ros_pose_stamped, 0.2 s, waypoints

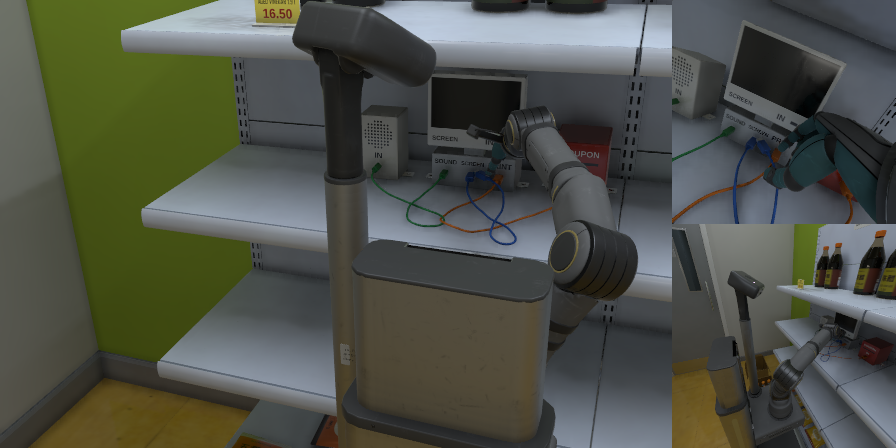R 472 86 93, 29 43 -86, 95 -4 30, 16, tips 12 19 104, 13 59 105, 5 37 62. Base. Camera -855 -177 593, 83 37 -42, 39 -92 -4
pose: {position: {x: 0.4723, y: 0.0855, z: 0.0935}, orientation: {x: -0.671, y: -0.692, z: -0.264, w: 0.049}}
gripper: {position: 0.0161}
thumb: {thumb_x: 0.0124, thumb_y: 0.0193, thumb_z: 0.1041}
index: {index_x: 0.0126, index_y: 0.0592, index_z: 0.1053}
middle: {middle_x: 0.0054, middle_y: 0.0368, middle_z: 0.0621}
base: {forward: 0.0000, left: 0.0000, turn_left: 0.000}

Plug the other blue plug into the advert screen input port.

pose: {position: {x: 0.4806, y: 0.0866, z: 0.0885}, orientation: {x: -0.738, y: -0.585, z: -0.323, w: 0.097}}
gripper: {position: 0.0163}
thumb: {thumb_x: 0.0126, thumb_y: 0.0193, thumb_z: 0.1042}
index: {index_x: 0.0130, index_y: 0.0594, index_z: 0.1052}
middle: {middle_x: 0.0054, middle_y: 0.0361, middle_z: 0.0623}
